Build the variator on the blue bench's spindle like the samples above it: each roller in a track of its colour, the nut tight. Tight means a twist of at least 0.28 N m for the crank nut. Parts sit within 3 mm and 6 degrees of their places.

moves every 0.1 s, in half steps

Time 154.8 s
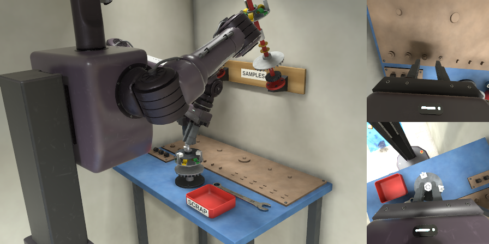C518 R497615547456588483463500593018e534518486 L501638607500600500561500421040e436537583

R501502496 L500498497
R501500496
hold
hold
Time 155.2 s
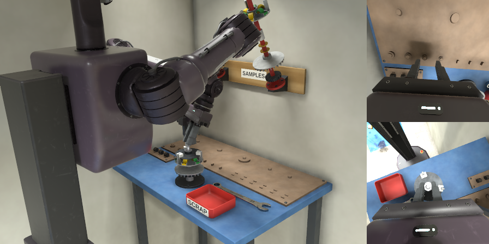C518 R498615547457588483463500593018e534518486 L501638607500600500561500421040e436537582

R499502496
R499504496
R499510496
R500514497
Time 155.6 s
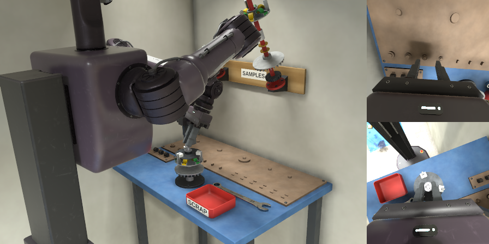C518 R497617547457588483463500593018e534519486 L501638607500600500561500421040e436537582

R500514497
R500510497
hold
hold
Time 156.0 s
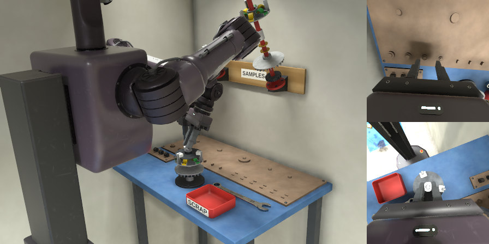C518 R497618547457588483463500593018e534520487 L501638607500600500561500421040e436537582

hold
R500498497
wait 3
R500498497500500500511
hold
hold
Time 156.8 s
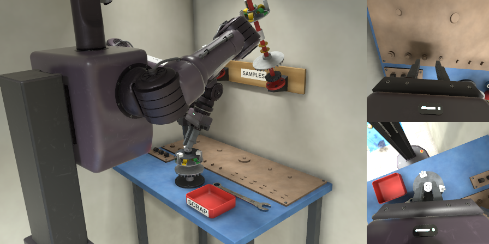C518 R497618547457588483463500593027e534520487 L501638607500600500561500421040e436537582

hold
hold
R500500497504500490500
R501500496509500477500
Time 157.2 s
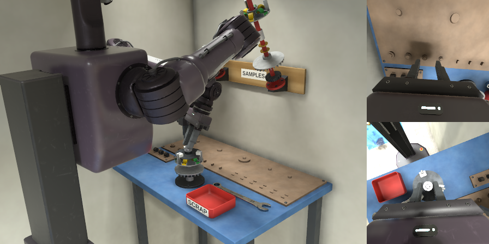C518 R498619547461591485463500593029e534519487 L501638607500600500561500421040e436537582

R500500494512500472500
R500500497513500470500
R501500499513500470500
R501502499512500469500
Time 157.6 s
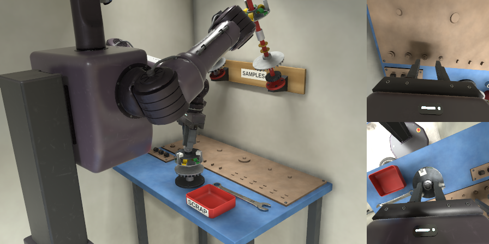C518 R498619548483598493463500593029e531514486 L501638607500600500561500421040e436537582

R503502497512500469500
R504502499512500472500
R501500499509500480500
hold
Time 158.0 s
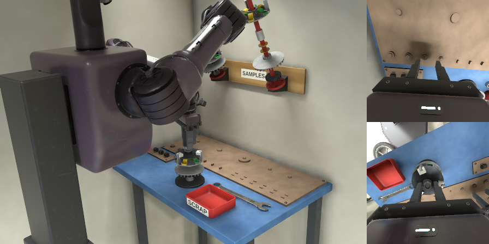C518 R498619548500600500463500593029e526509488 L501638607500600500561500421040e436537582

hold
R501500496500500500471
hold
hold
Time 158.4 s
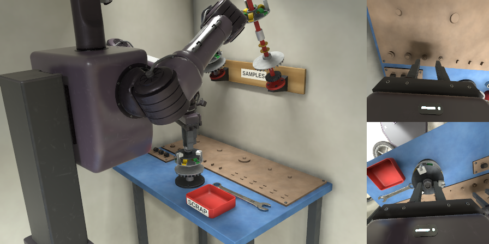C518 R499620548501600500463500593029e525509488 L501638607500600500561500421040e437537582

hold
hold
hold
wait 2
R499500496501548501500
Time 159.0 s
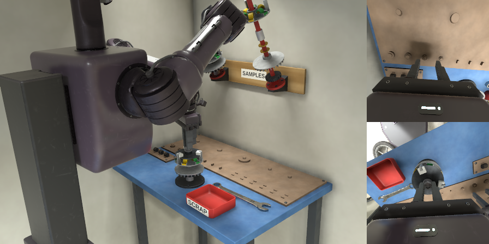C518 R499620548501600500463500593018e525509488 L501638607500600500561500421040e436537582

R499500496501596501500
R499500496499614501500
R499500496501616501500
R499500496501616501500
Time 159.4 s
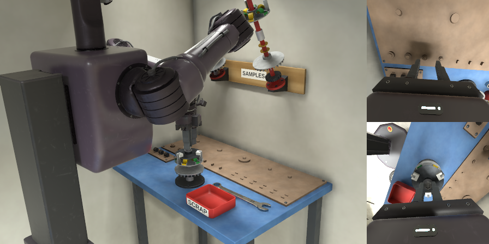C518 R499620548501600500540500592018e531516488 L501638607500600500561500421040e436537582

R499500496500614500500
R500500497500614500500
R500500497501616501500
R500500497500616500500e504514501
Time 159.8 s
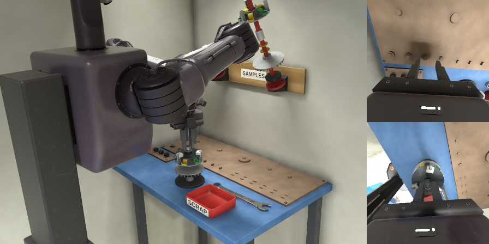C518 R499620548501600500596499528018e534524488 L501638607500600500561500421040e436537582

R500500497500614500500e500506503
R500500497500616500500e499502501
R500500497500616500500e499502501
R500500497500616500500e499502501
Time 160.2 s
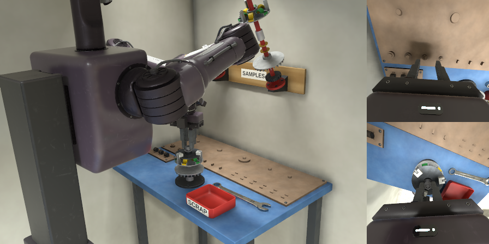C518 R499620548500600500583500445018e534524488 L501638607500600500561500421040e436537582

R500500497500616500500e499500501
R499500496500614500500e500506503
R499500496500614500500e501506501
R499500496500616500500e501508501
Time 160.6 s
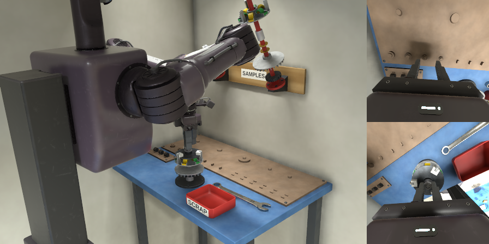C518 R498620548500600500511500401018e535524488 L501638607500600500561500421040e436537582

R499500496500616500500e499502501
R499500496500614500500e499502501
R499500496500614500500e499502501
R499500496500616500500e499500501
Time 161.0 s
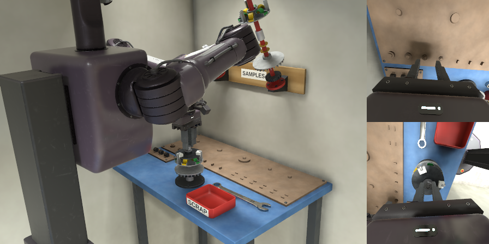C518 R498620548500600500431500427018e535525488 L501638607500600500561500421040e436537582

R499500496500616500500e500506503
R499500496500616500500e497500503
R499500496500608500511
R499500496500566500500e500508503
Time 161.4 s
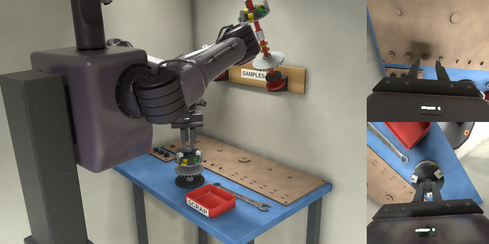C518 R499620548500600500400500504018e535525488 L501638607500600500561500421040e436537582

hold
hold
R500500497500500500500
hold
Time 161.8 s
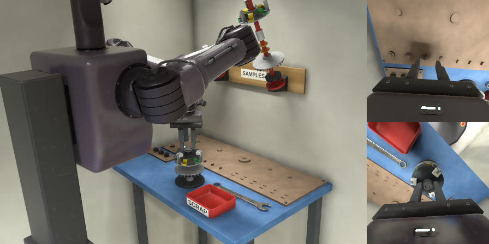C518 R498620548500600500401500514029e535525488 L501638607500600500561500421040e436537582

R500498497500492500500
R500498497500452500500
R500498497500408500500
R500498497500388500500e484468501
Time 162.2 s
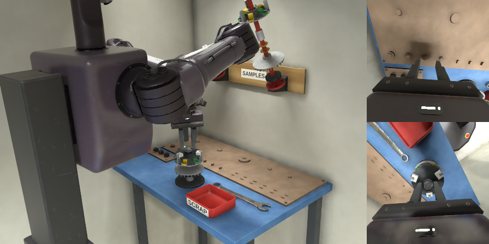C518 R499620548500600500402500479029e534523488 L501638607500600500561500421040e436537582

R499498496500386500500
R499498496500386500500
R500498497501384501500e479468501
R500498497501384501500
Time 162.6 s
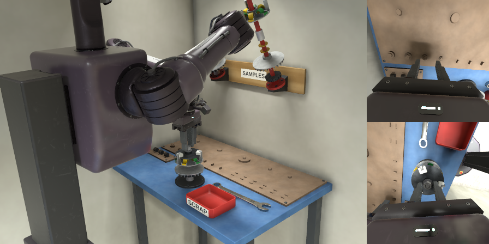C518 R498620548500600500453500412029e530515488 L501638607500600500561500421040e436537582

R500498497500384500500
R500498497500386500500e472470505
R500498497501386499500
R500498497501384499500
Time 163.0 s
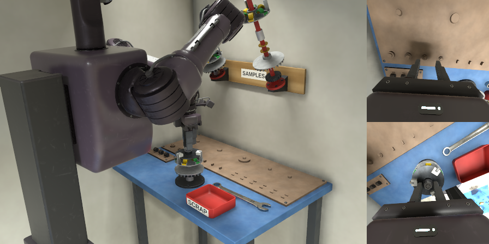C518 R498620548500600500538500407029e524508489 L501638607500600500561500421040e436537582

R499500496500384500500e482488504
R501498496500386500500e494498503
R501498496500386500500e501504501
R500498497500386500500e503506503
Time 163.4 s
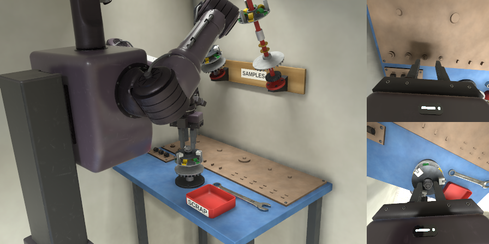C518 R499620548501600500595499469029e521506489 L501638607500600500561500421040e437537582

R500500497500384500500e497502503
R500500497500384500500e497502503
R499498496500386500500e503506503
R500498497500386500500e501504501
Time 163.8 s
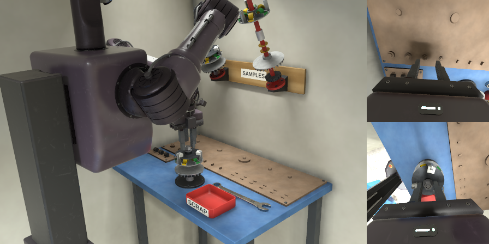C518 R498620548501600500585499553029e521506489 L501638607500600500561500421040e437537582

R500500497500384500500e500504503
R500498497500384500500e499502501
R500498497500384500500e500504503
R500498497500386500500e497502503
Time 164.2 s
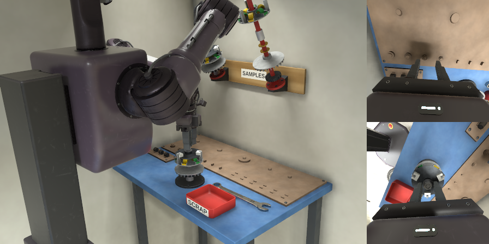C518 R498620548501600500513500599029e521505489 L501638607500600500561500421040e437537582

R500498497500394500471e494500503
R500498497500432500500
hold
hold
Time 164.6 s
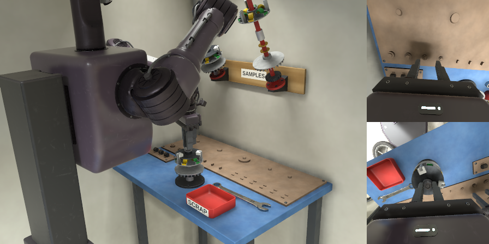C518 R499620548500600500463500593019e520504489 L501638607500600500561500421040e436537582

hold
hold
hold
hold
R500500497500548500500
